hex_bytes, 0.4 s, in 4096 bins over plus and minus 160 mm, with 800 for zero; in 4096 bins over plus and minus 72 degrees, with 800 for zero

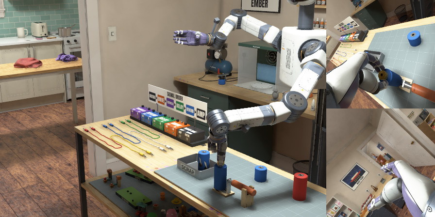R 111 259 2156, -42 -7 -90, -89 -14 43, 96, tips 15 -12 123, 21 106 124, 4 106 125, -13 107 122, -28 104 102. L 218 686 1596, 0 100 0, -13 0 -99, 30, tips 15 -25 124, 24 -69 125, 7 -70 125, -9 -41 57, -22 -41 51. Base. Camera 827, 0 28 96, 100 1 0

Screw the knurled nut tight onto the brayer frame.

8008008008008008000008008008008008008008008008008008008008008008008037F48027FF801655A358008008008008038018008127FF7F680583980081182D800800800
